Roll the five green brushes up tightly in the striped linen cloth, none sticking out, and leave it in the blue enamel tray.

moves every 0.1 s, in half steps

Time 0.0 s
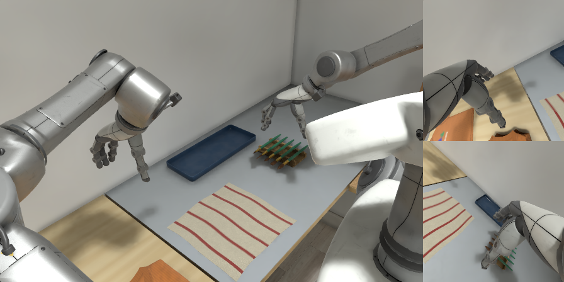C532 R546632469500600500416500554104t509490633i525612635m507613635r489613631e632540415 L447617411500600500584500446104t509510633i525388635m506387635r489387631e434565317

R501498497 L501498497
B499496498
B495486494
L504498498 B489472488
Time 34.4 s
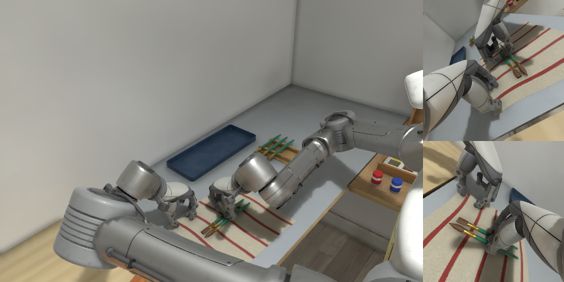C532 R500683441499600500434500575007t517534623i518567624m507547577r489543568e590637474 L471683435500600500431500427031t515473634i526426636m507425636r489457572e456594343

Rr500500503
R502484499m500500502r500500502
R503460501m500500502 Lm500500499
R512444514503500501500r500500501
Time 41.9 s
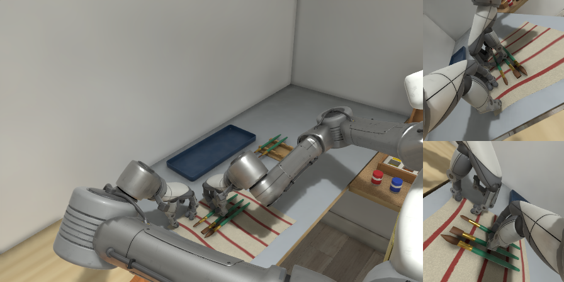C532 R495684445499600501434499575000t518541623i519562624m507548570r489545562e587634475 L471683435500600500431500427032t515473634i526425635m507425635r489457572e456594343

Rt500499500
Rt499496500i499503500m500499503r500499503
Rt499493500i499507500m500499506r500499506
Ri499506500m500500507r500498507
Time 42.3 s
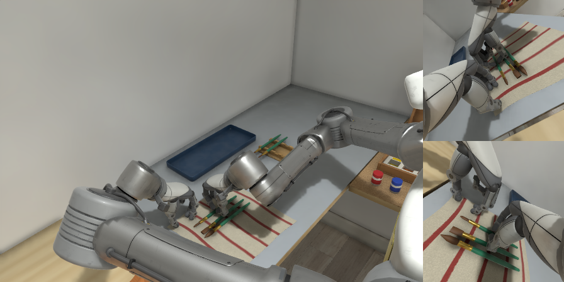C532 R495684445499600501434499575002t517538623i518565624m507547572r489544564e587634475 L471683435500600500431500427032t515473634i526425635m507425635r489457572e456594343

Ri500503500m500500507r500499506 Li500500501
hold
R502494499r500500502
R502472499m500500501
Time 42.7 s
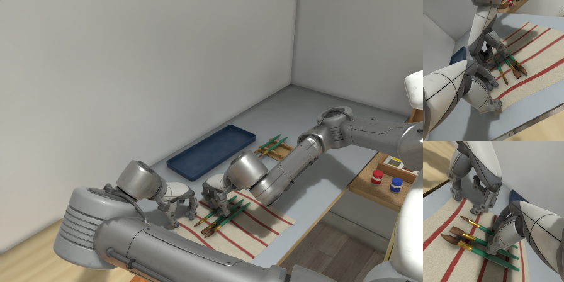C532 R495684445499600501434499575007t517534623i518568624m507547579r489543570e587634475 L471683435500600500431500427032t515474634i525426636m507425635r489457572e456594343

R504448505m500500501r500500501
R520440528501498502500 Li500499500
R541450552503498503500
R555470572506498504500e584466531
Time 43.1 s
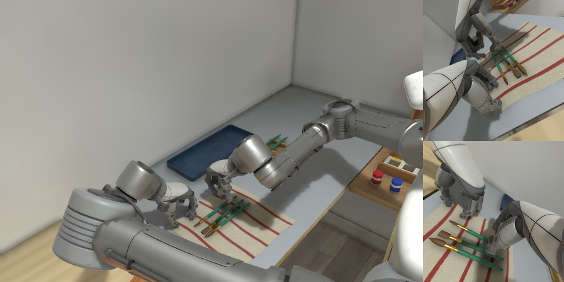C532 R499673451498600502434497575007t517534623i518568624m507547580r489543571e593627479 L471683435500600500431500427032t515474634i526425636m507425635r489457572e456594343

R561488581507496506500e597470525
R563498585507496506500e603476519
R563498585507498506500e602476512 Li500499499
R562500583507498506500e600474507
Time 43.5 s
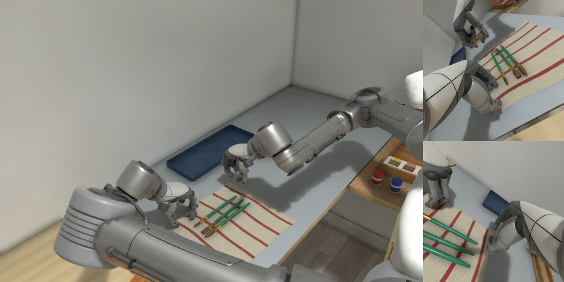C532 R510672466494600506432492573007t517534623i518568624m507547580r489543571e615621483 L471683435500600500431500427032t515474634i525426636m507425635r489457572e456594343

R562500583507498506500
R562498583507498506500
R562498583505496507500 Lt500497500m499501500r500500499
R562498583505496507500 Lt501492499i500502500m499503499r500500497
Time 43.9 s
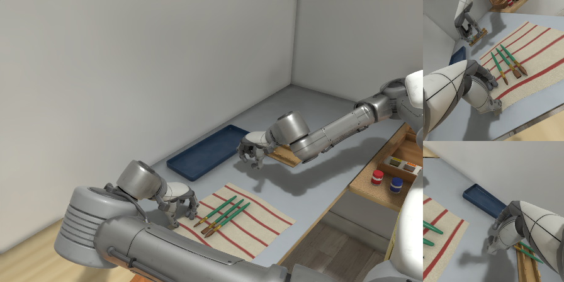C532 R525672487489599510431485571007t517534623i518568624m507547580r489543571e635615483 L471683435500600500431500427032t515474634i526425635m507425635r489457571e456594343

R563498585507498506500e576460486 Lt501489498i500504500m500505499
R562498583507498506500 Lt501491498m500504499r500500497
R562498583507498506500 Lt500497499r500500497
R564498582507498506500 Lt498509502i500498501m500496502r500500503
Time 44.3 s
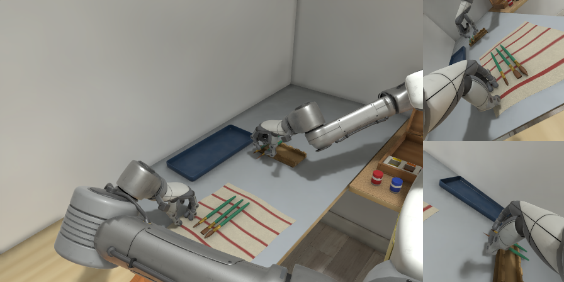C532 R538672505485598514430479569007t517534623i518568624m507547580r489543571e650607479 L471683435500600500431500427018t516464632i526428635m507430634r489457568e456594343

R561498581507498506500 Li500497501m500495501
R552504569507498506500 Li500496501m500496501
R542508554504498505500
R526508532503498503500 Lt500503500
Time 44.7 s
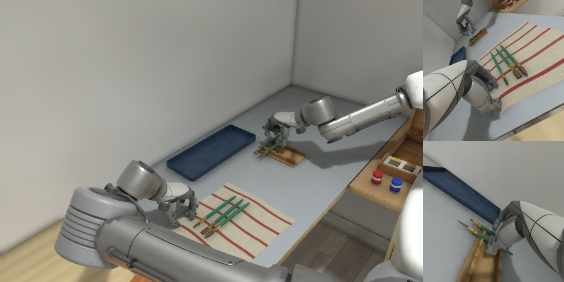C532 R548673520481597517430474566007t517534623i518568624m507547580r489543571e659604476 L471683435500600500431500427029t515471634i525426635m507426635r489457571e456594343

R512502514 Li500497501
hold
Lt500502500
Li501497500
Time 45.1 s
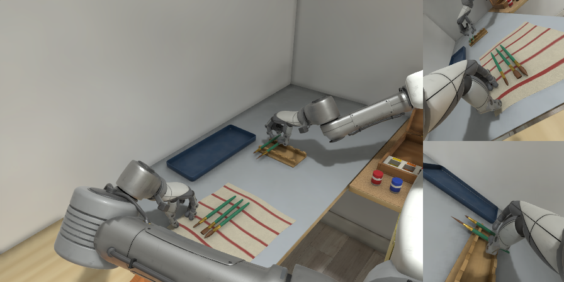C532 R550673523480596518430473566007t517534623i518568624m507547580r489543571e660604475 L471683435500600500431500427032t515474634i525426636m507425635r489457571e456594343

Lt500499500
Lt500499500
hold
R498496496
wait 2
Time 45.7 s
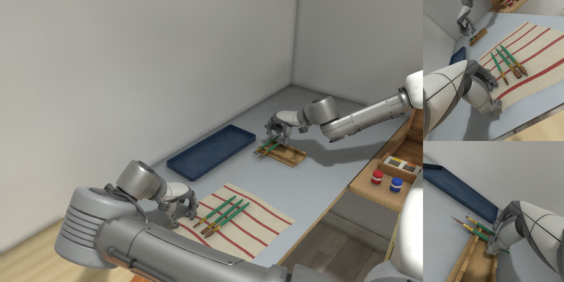C532 R550673522480596518430473566007t517534623i518568624m507547580r489543571e660604475 L471683435500600500431500427032t515474634i526425635m507426635r489457571e456594343

hold
R495516493501502502500 Lt500499500
R490534491
R490538496e481532508 Li500499501
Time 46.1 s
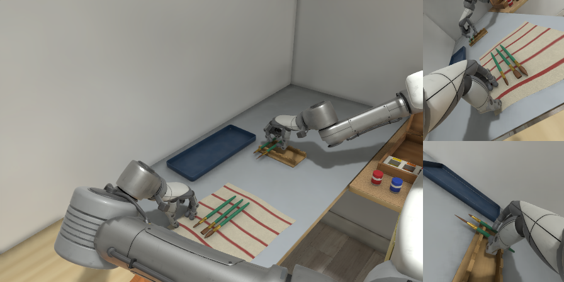C532 R548678522480596519431473566007t517534623i518568624m507547580r489543571e659607475 L471683435500600500431500427032t515473634i526425635m507425635r489457571e456594343

R494530500502502499500e481524508
R496516500e490522502
R498504496500500500500e496514500
R501498497e494504502
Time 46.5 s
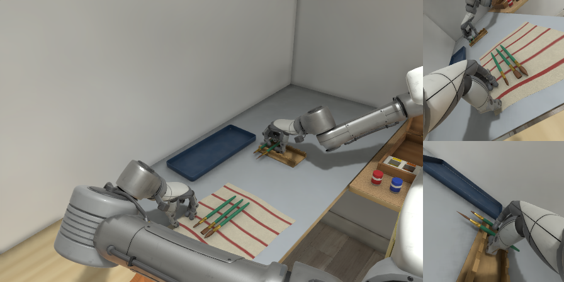C532 R548681522480596519431472567007t517534623i518568624m507547580r489543571e657610476 L471683435500600500431500428031t515473634i526425636m507425635r489457571e456593343

hold
Li500499500
hold
hold
Rt501505499i500497500
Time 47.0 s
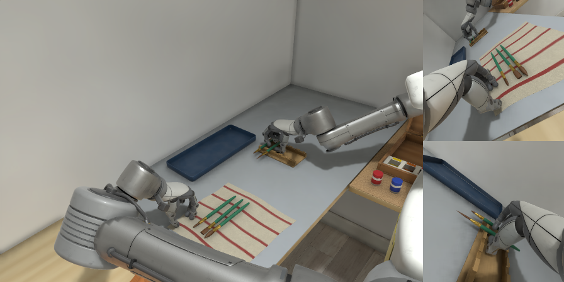C532 R548681522480596519431472567007t517534623i518568624m507547580r489543571e657610476 L471683435500600500431500427031t515473634i526425636m507425635r489457571e456594343

Rt501506499i500495500
Rt501506500
Rt501505500i501495500
Rt501504500i501495500
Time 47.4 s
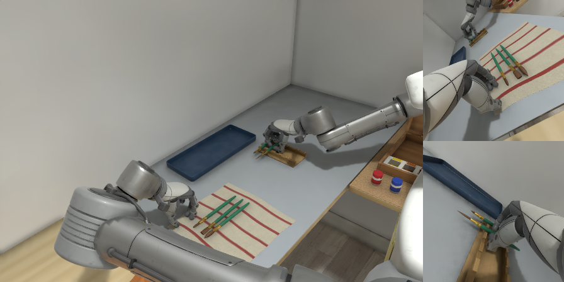C532 R548681522480596519431472567000t518540622i519564624m507547580r489543571e657610476 L471683435500600500431500427031t515473634i526425636m507425635r489457571e456594343

Rt500501500i500495500
Rt500503499i500498498
Rt501505498i501496497m500500497r500500497 Li500500499
R498484496
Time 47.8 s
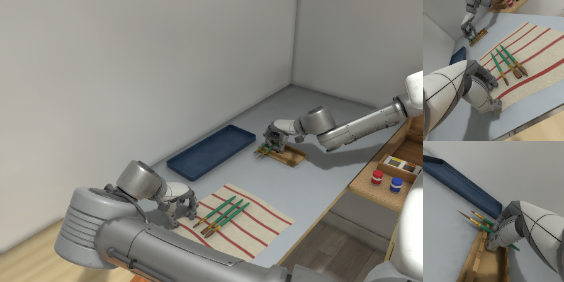C532 R548681522480596519431473567000t518541622i519562623m507547578r489543570e657610476 L471683435500600500431500427031t515473634i526425635m507425635r489457571e456594343

R496458491t501506498i501495498m500500496r500500497 Lt500501500
R485444467499500498500t500505498m500500497r500500497
R465454435496502495500m500500497r500500497 Li500500501
R450472410493504494500m500500497r500500497
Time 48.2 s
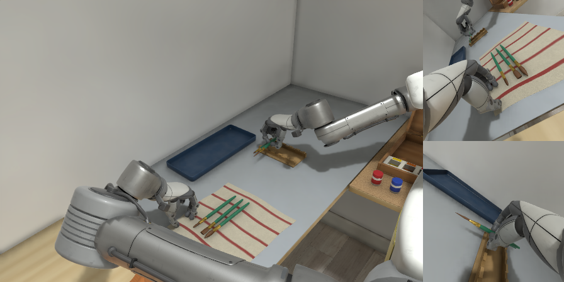C532 R544673516481597518431474567000t518542622i519562623m507547575r489543566e656606477 L471683435500600500431500427031t515473634i526425635m507426635r489457571e456594343

R444488400493504492500m500500497r500501497e447522519
R443496398493502492500e439530520
R443498398493502494500m500501497r500501498e430536520 Li500501500
R443500398493502492500e426538519
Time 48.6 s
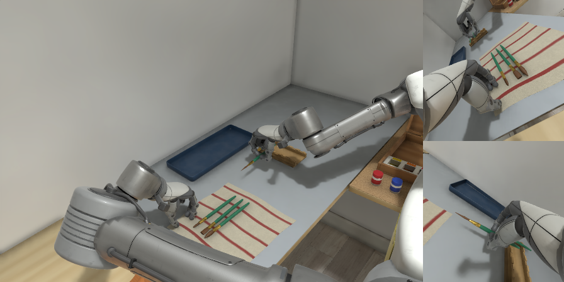C532 R531672492487598513432482571000t518542622i519562623m507547571r489545563e645611481 L471683435500600500431500427032t515474634i526425635m507425635r489457571e456594343

R444496400493502492500i500496499r500501498e414540516
R443498398493502492500e406540513
R443498398493502492500e400538509
R443496398493504494500e393536503
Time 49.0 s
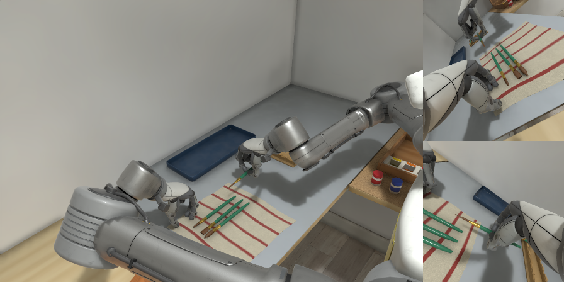C532 R520671471492599508432489573000t518542622i519562624m507548570r489545562e626619483 L471683435500600500431500427032t515474634i526425635m507425635r489457571e456594343

R443498398493504492500e388538496
R444498400493502492500e385534489
R443498398493502492500e382530481
R445508403493502494500e390530474
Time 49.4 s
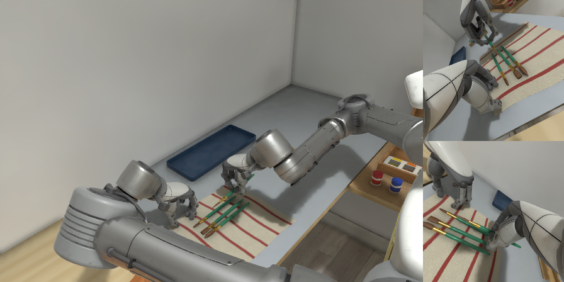C532 R510671452497600503433495574000t518542622i519562624m507548570r489545561e603626481 L471683435500600500431500427032t515474634i526425635m507425635r489457571e456594343

R451528412495502493500e403536468
R465544436496502495500e434540471
R482550466e473536481
R496540491
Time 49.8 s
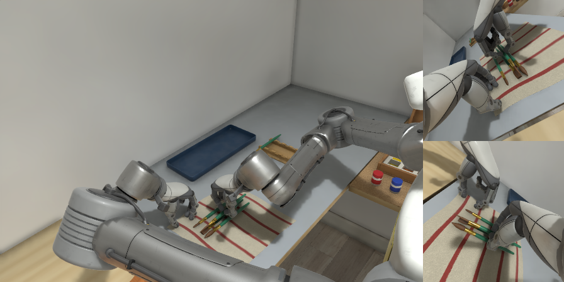C532 R502681438500600500434500576000t518542622i519562624m507548570r489545561e588634475 L471683435500600500431500427032t515474634i526425635m507425635r489457571e456594343

R502520499
hold
hold
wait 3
R502500499
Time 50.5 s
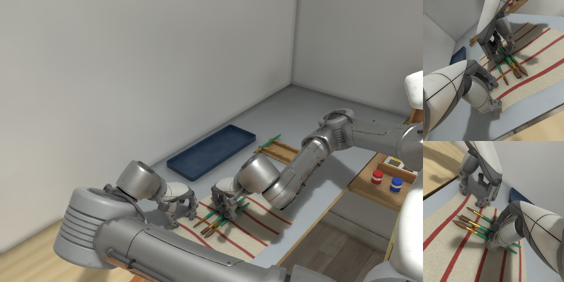C532 R502682438500600500434500575000t518542622i519562624m507548570r489545561e589635475 L471683435500600500431500427032t515474634i526426635m507425635r489457571e456594343

Li500499500
hold
R500498500
hold
Rt500504499i500497499
Rt500501500i500499500
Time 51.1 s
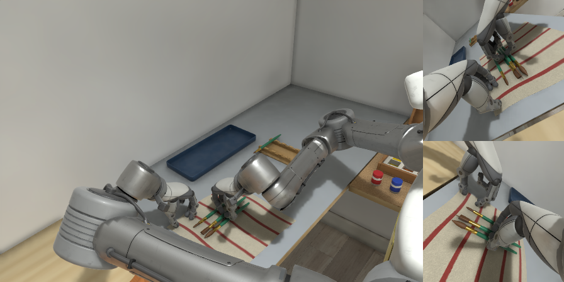C532 R502682439500600500434500575000t518542622i519562624m507548570r489545561e589636475 L471683435500600500431500427032t515473634i526425635m507425635r489457571e456594343

Rt500499500i500501500
hold
Rt500499500 Lt500499500
Rt500497500i500502500m500500502r500499502
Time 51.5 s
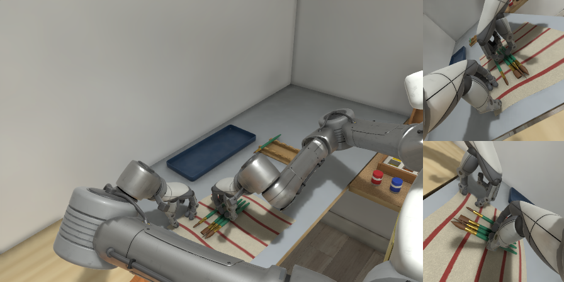C532 R502682439500600500434500575000t518541622i519563624m507548570r489545561e589636475 L471683435500600500431500427032t515473634i526425635m507425635r489457571e456594343

Rt499493500i499506500m500499506r500499505
Ri499505500m500499507r500498507
Rm500500506r500499506 Lm501500500
Rm500499503r500499505
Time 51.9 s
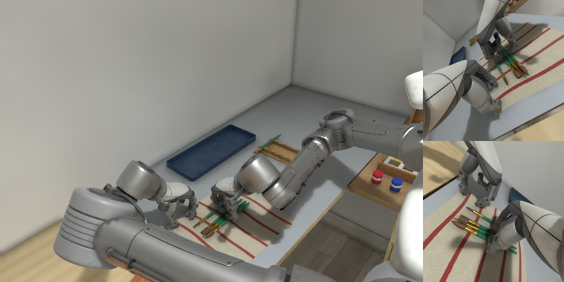C532 R502682439500600500434500575007t517534622i518568624m507547577r489543568e589636475 L471683435500600500431500427031t515473634i526425635m507425635r489457571e456594343

R502494499m500500502r500500503
R503470501m499500502
R506448509
R521446535503498501500 Lm499499500
